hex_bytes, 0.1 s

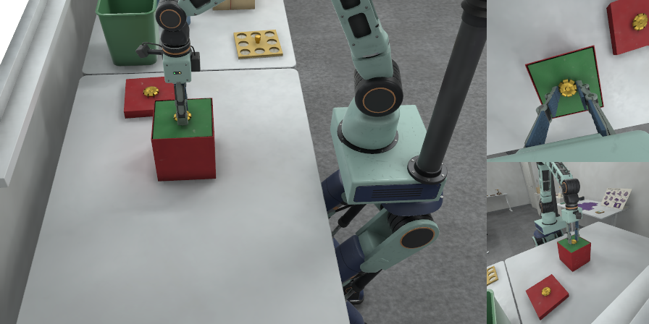R -155 884 1055, -1 100 1, -7 -1 100, 41. Base. Camera 1857, 0 71 70, 100 0 0

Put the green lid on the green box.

7F87FD8328197E67FFB71800800800
